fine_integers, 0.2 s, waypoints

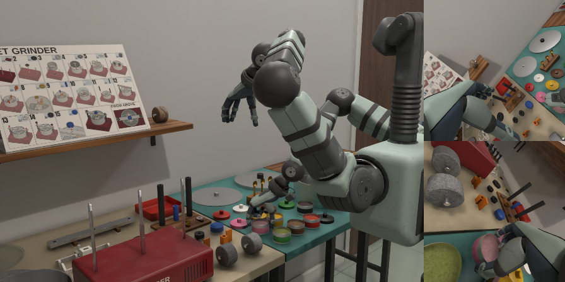R 417 124 29, 0 0 -100, 80 60 0, 37, tips 13 5 104, 13 73 105, 5 36 63, -8 34 55. L 401 212 369, 0 0 -100, -100 0 0, 81, tips 13 10 103, 18 -89 104, 3 -89 105, -11 -90 102. Base. Camera -404 984 573, 75 -62 -23, -64 -77 -2
41684,12426,2852,14057,28059,25,3669,1288,522,10427,1298,7279,10538,528,3624,6271,-840,3365,5507,40116,21202,36927,22206,-22205,-23,8060,1260,1030,10331,1775,-8900,10427,335,-8949,10526,-1056,-9013,10209,0,0,0

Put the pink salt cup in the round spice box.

41685,12423,2860,14057,28059,25,1883,1278,1385,10429,1291,6285,10538,528,3624,6071,-840,3365,5407,40121,21184,36926,22216,-22213,-25,8060,1259,1028,10332,1776,-8899,10427,335,-8949,10526,-1057,-9013,10209,0,0,0
